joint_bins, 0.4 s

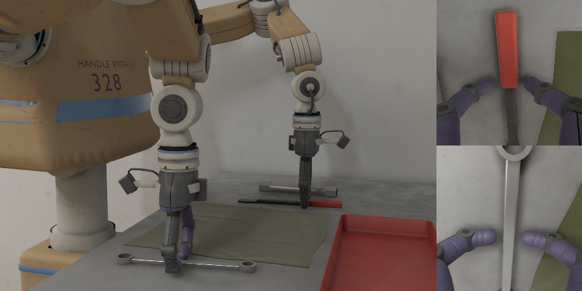R joints 107 20 -125 127 -57 -5 93, 286 -194 -2, 0 0 -100, -13 99 0, 25, tips 0 -21 130, 0 21 130. L joints 108 18 -126 95 -58 13 -101, 415 203 16, 0 0 -100, 6 -100 0, 33, tips 0 25 146, 0 -25 146. Torso joints 517. Base. Camera 559 -875 286, -30 94 -15, 95 30 0

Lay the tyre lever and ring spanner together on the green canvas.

128 128 128 128 128 128 128 26 128 133 128 128 121 128 128 128 128 128 128 128 128 39 128 121 128 128 135 127 128 128 128 128
